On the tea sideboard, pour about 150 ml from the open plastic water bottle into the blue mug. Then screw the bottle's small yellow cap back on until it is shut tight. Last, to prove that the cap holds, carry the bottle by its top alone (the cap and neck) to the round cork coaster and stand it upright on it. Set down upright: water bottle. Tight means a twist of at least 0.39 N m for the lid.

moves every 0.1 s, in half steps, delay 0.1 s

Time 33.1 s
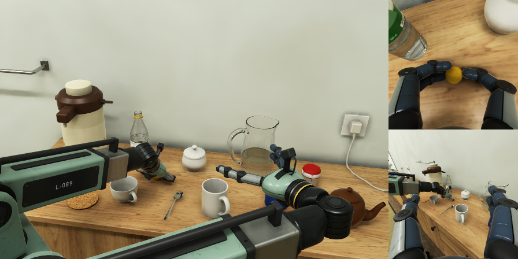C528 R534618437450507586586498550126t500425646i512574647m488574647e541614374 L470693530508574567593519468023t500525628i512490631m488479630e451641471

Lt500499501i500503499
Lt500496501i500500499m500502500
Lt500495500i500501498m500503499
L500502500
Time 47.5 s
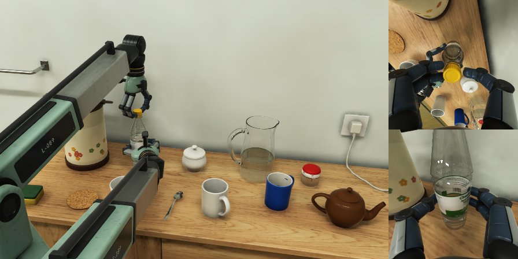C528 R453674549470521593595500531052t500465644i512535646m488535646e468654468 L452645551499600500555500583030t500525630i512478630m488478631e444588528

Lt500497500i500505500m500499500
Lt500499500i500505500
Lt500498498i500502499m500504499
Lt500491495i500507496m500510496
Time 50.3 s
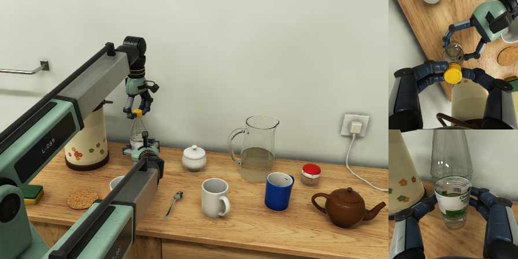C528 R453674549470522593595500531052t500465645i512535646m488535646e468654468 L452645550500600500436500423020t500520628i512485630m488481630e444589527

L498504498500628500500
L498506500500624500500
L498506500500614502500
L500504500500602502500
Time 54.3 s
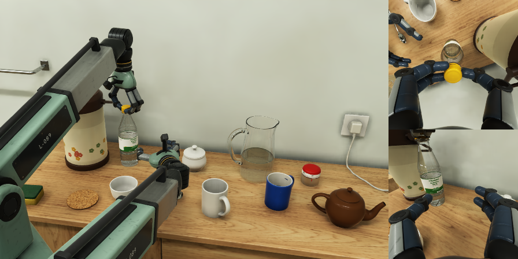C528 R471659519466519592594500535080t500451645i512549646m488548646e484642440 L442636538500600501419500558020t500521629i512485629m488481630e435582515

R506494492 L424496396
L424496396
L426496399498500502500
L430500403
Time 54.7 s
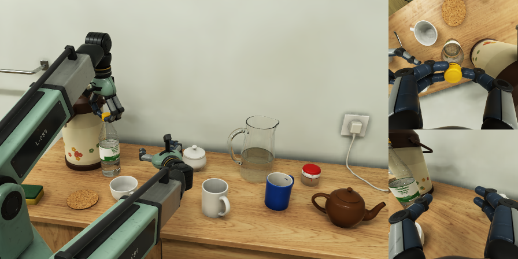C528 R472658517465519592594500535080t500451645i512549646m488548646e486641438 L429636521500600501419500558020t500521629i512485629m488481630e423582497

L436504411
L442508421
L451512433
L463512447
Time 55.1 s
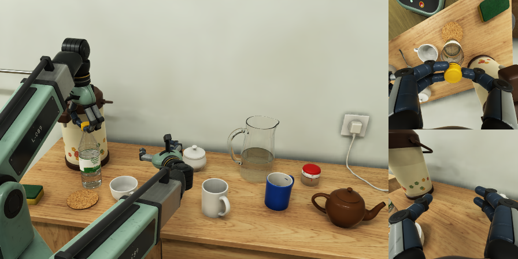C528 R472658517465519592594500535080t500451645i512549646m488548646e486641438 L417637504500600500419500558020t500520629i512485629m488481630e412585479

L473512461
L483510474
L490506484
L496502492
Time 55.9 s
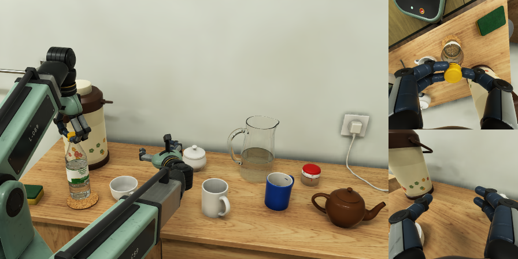C528 R472658517465519592594500535080t500451645i512549646m488548646e486641438 L411640497500600500419500558020t500520629i512485629m488481630e408588474

L502498500
L504502500
L504506498
L506512498
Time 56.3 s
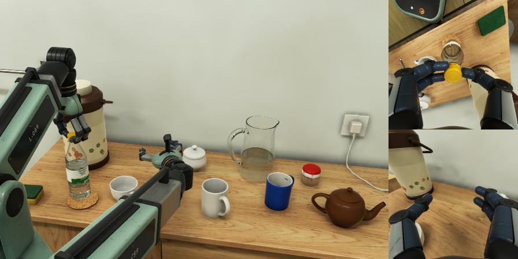C528 R472658517465519592594500535080t500451645i512549646m488548646e486641438 L412640497500600500419500558020t500520629i512485629m488481630e408588474

L506514498
L506514498
L506510498
L504508498
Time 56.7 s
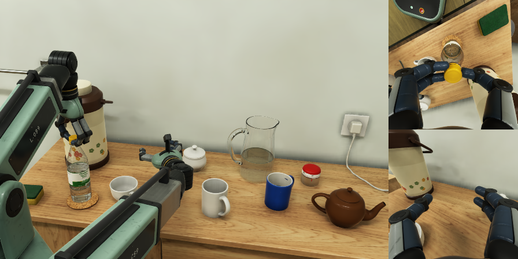C528 R472658517465519592594500535080t500451645i512549646m488548646e486641438 L412643497499600500419500558020t500520629i512485629m488481630e409590473

hold
hold
hold
L500498500
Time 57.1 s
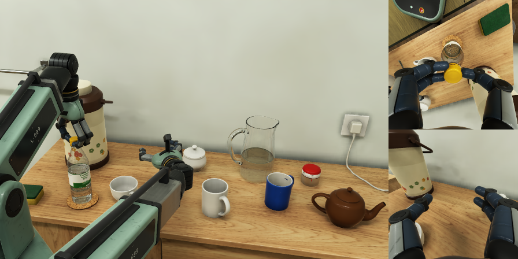C528 R472658517465519592594500535080t500451645i512549646m488548646e486641438 L413644497500600500419500558020t500520629i512485629m488481630e409591473

hold
hold
hold
hold
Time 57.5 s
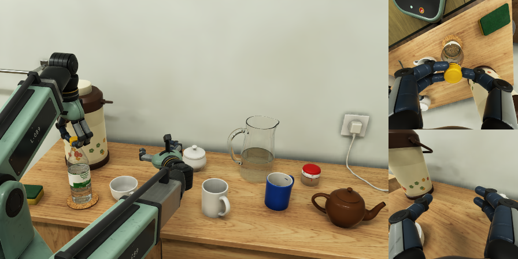C528 R472658517465519592594500535080t500451645i512549646m488548646e486641438 L413644497500600500419500558020t500520629i512485629m488481630e409591473

hold
hold
Lt500483490i500512494m500517491
Lt500487493i500509496m500512494
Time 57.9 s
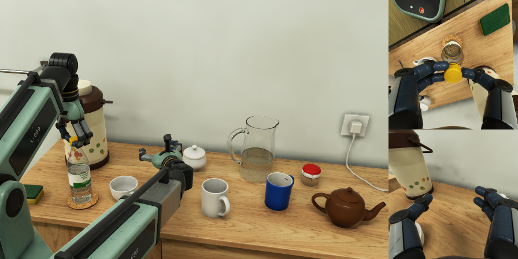C528 R472658517465519592594500535080t500451645i512549646m488548646e486641438 L413644497500600500419500558020t500520629i512485629m488481630e409591473

Lt500496498i500503499m500504499
Lt500501500i500499500m500499500
Lt500503500i500497500m500497500
Lt500505500i500494500m500495500
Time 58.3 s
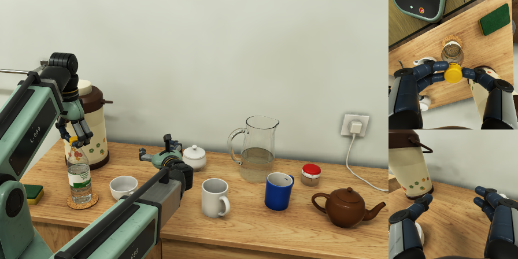C528 R472658517465519592594500535080t500451645i512549646m488548646e486641438 L413644497500600500419500558023t500522630i512484630m488479630e409590473

Lt500515503i500481503m500484505
Lt500513503i500479503m500484505
Lt500508502i500487503m500491502
Li500496501m500499499
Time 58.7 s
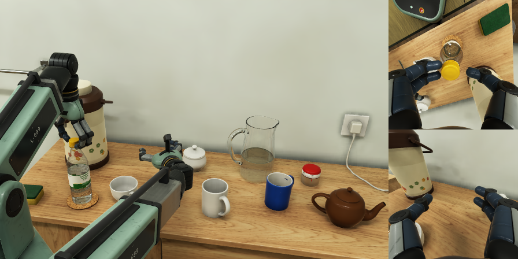C528 R472658517465519592594500535080t500451645i512549646m488548646e486641438 L413644497500600500419500558048t500534632i512469632m488467634e409591473

Li500501500
L502496500t500499500
L502490500
L504482500
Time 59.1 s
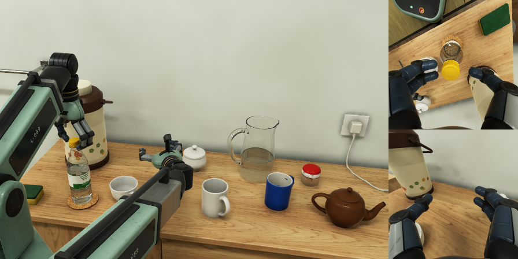C528 R472658517465519592594500535080t500451645i512549646m488548646e486641438 L413644497500600500419500558052t500535632i512465633m488466634e409590473

L508466500502500500500
L514450500506500498500
L526432503514500498500
L540424505520500496500
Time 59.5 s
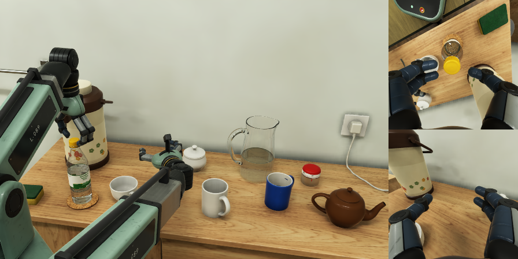C528 R472658517465519592594500535080t500451645i512549646m488548646e486641438 L414638497500600502418499558052t500535632i512466633m488466633e410585472

L550426505524500496500
L552436505524500494500
L544452505520500496500
L532466505514500496500
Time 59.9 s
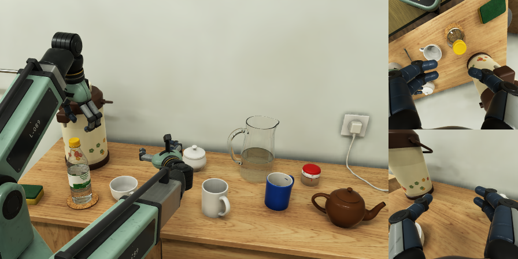C528 R472658517465519592594500535080t500451645i512549646m488548646e486641438 L422626498502599515418493557052t500535632i512466633m488466633e415577467

L518482502508500498500
L508490500
hold
hold
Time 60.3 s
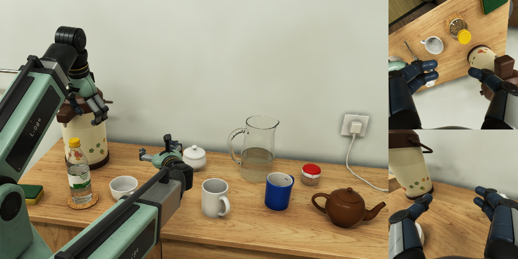C528 R472658517465519592594500535080t500451645i512549646m488548646e486641438 L425623499503598520418491557052t500535632i512466633m488466633e417575466

hold
hold
hold
hold
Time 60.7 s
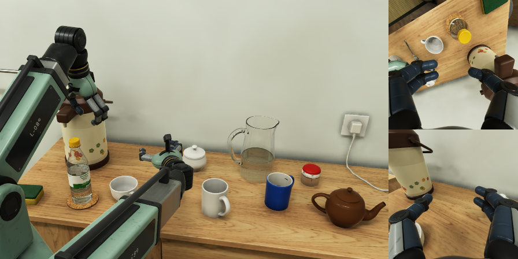C528 R472658517465519592594500535080t500451645i512549646m488548646e486641438 L425623499503598520418491557052t500535632i512466633m488466633e417575466

hold
hold
hold
hold
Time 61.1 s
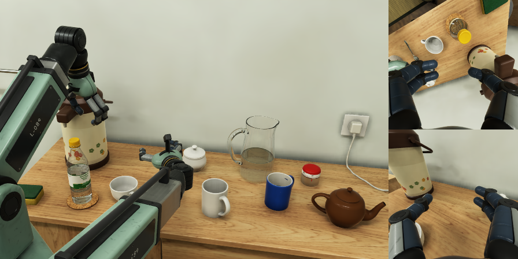C528 R472658517465519592594500535080t500451645i512549646m488548646e486641438 L425623499503598520418491557052t500535632i512466633m488466633e417575466

hold
hold
hold
hold
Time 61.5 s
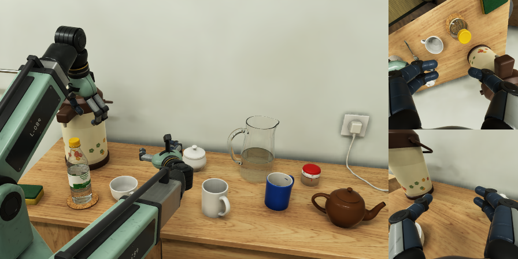C528 R472658517465519592594500535080t500451645i512549646m488548646e486641438 L425623499503598520418491557052t500535632i512466633m488466633e417575466

hold
hold
hold
hold
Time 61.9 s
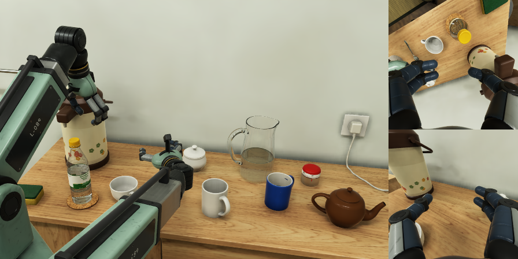C528 R472658517465519592594500535080t500451645i512549646m488548646e486641438 L425623499503598520418491557052t500535632i512466633m488466633e417575466

done
